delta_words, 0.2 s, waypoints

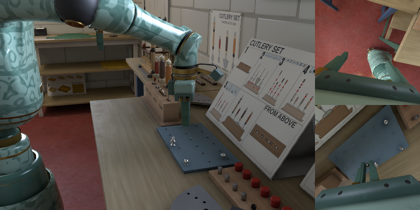R 76 327 808, 4 100 -1, -16 0 -99, 11. L -260 212 1430, 0 100 0, 24 0 -97, 110. Base. Camera 402, 0 33 94, 100 1 0

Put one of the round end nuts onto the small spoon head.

R left 26 up 31 away 35 ccw 3 tipright 2 close 11 L right 0 tipaway 0 B500500500
